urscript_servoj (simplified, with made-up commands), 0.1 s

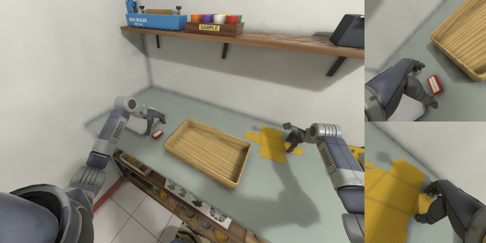R joints 40 63 -53 48 37 -60 15, 685 -408 814, 0 0 -100, 96 -28 0, 65, tips 17 8 125, 21 88 126, 4 87 125, -12 88 122, -27 87 110. L joints 45 51 -43 79 50 -82 -20, 588 293 863, 0 0 -100, -91 42 0, 96, tips 15 12 123, 21 -106 124, 4 -106 125, -13 -107 122, -28 -104 102. Torso joints 498. Base. Camera 115 22 1371, 73 19 -66, 25 -97 0
right: servoj([0.6939, 1.1048, -0.9210, 0.8444, 0.6391, -1.0449, 0.2625])
right: rq_move(83)
right: set_thumb([0.017, 0.008, 0.125])
right: set_index([0.021, 0.088, 0.126])
right: set_middle([0.004, 0.087, 0.125])
right: set_ring([-0.012, 0.088, 0.122])
right: set_little([-0.027, 0.087, 0.110])
left: servoj([0.7916, 0.8955, -0.7487, 1.3839, 0.8645, -1.4239, -0.3436])
left: rq_move(0)
left: set_thumb([0.015, 0.012, 0.123])
left: set_index([0.021, -0.106, 0.124])
left: set_middle([0.004, -0.106, 0.125])
left: set_ring([-0.013, -0.107, 0.122])
left: set_little([-0.028, -0.104, 0.102])
set_torso([0.498])
set_base([0.000, 0.000, 0.0000])

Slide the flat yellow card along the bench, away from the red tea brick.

right: servoj([0.7703, 1.0748, -0.9290, 0.9065, 0.6491, -1.0639, 0.2272])
right: set_thumb([0.015, 0.008, 0.125])
right: set_index([0.021, 0.087, 0.126])
right: set_little([-0.028, 0.090, 0.109])
left: servoj([0.7909, 0.8952, -0.7493, 1.3833, 0.8636, -1.4229, -0.3434])
set_base([0.000, 0.000, -0.0002])
